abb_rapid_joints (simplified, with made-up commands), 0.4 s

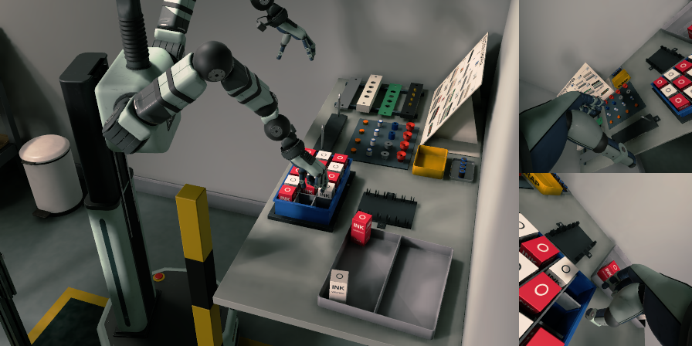R joints 134 3 30 110 42 8 24, 537 -141 128, 1 1 -100, 94 -34 1, 27, tips 12 12 105, 13 66 105, 6 37 59, -9 34 54. L joints 170 36 34 117 51 -19 -19, 470 228 344, 0 0 -100, -100 0 0, 81, tips 13 10 103, 18 -89 104, 3 -89 105, -11 -90 102. Torso joints 762. Base. Camera 543 -1395 1076, -10 81 -58, 99 10 -3
T_ROB_R: MoveAbsJ [134.0,3.4,29.5,109.7,41.5,7.6,24.3], v10, fine, tool0;
T_ROB_R: g_MoveTo 26.6;
T_ROB_R: Set_thumb [12.2,12.4,104.6];
T_ROB_R: Set_index [12.9,65.9,105.4];
T_ROB_R: Set_middle [5.7,37.3,59.4];
T_ROB_R: Set_ring [-8.5,33.8,53.9];
T_ROB_L: MoveAbsJ [169.8,35.7,34.3,117.0,51.4,-18.5,-19.3], v10, fine, tool0;
T_ROB_L: g_MoveTo 80.6;
T_ROB_L: Set_thumb [12.6,10.3,103.3];
T_ROB_L: Set_index [17.7,-89.0,104.3];
T_ROB_L: Set_middle [3.4,-89.5,105.3];
T_ROB_L: Set_ring [-10.6,-90.1,102.1];
Set_torso [762.5];
Set_base [0.0,0.0,0.0];

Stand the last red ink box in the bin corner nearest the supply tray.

T_ROB_R: MoveAbsJ [126.2,4.7,23.4,88.1,37.5,-1.7,13.7], v300, fine, tool0;
T_ROB_R: g_MoveTo 26.9;
T_ROB_R: Set_thumb [12.3,12.6,104.5];
T_ROB_R: Set_index [12.9,66.1,105.4];
T_ROB_R: Set_middle [5.7,36.5,61.9];
T_ROB_R: Set_ring [-8.5,34.1,54.9];
T_ROB_L: MoveAbsJ [169.9,35.7,34.3,117.1,51.4,-18.5,-19.2], v10, fine, tool0;
Set_base [-0.1,0.0,0.0];
